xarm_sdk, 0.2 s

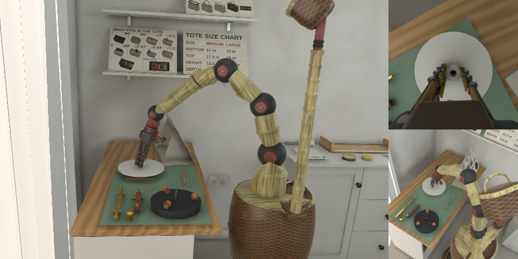R 633 -279 85, 25 -12 -96, -41 -91 0, 37. Camera 538 1411 714, -10 -96 -26, -99 9 5
arm.set_servo_cartesian([633.0, -279.4, 85.4, 179.8, -15.8, -24.3])
arm.set_gripper_position(237)

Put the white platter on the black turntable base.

arm.set_servo_cartesian([630.9, -274.1, 124.8, 179.8, -15.8, -23.8])
arm.set_gripper_position(172)
